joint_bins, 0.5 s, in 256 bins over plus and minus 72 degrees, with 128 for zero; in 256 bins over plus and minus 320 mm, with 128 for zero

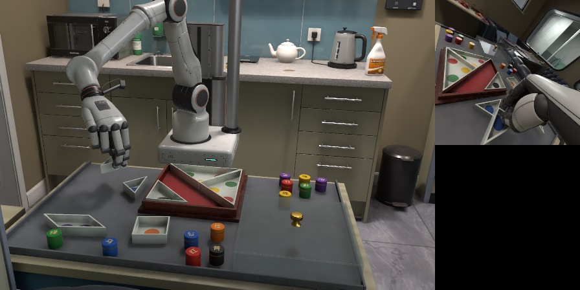R joints 30 11 109 33 69 -120, 580 -108 885, 7 9 -99, 71 69 12, 0, tips 21 57 176, 34 75 178, 10 75 177, -14 61 80, -31 59 72. Torso joints 373. Base. Camera 1637 336 1363, -93 -13 -36, -15 99 2

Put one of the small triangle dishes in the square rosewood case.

109 107 157 148 110 136 0 128 128 128 128 128 128 128 128 128 128 128 128 128 128 128 128 128 128 128
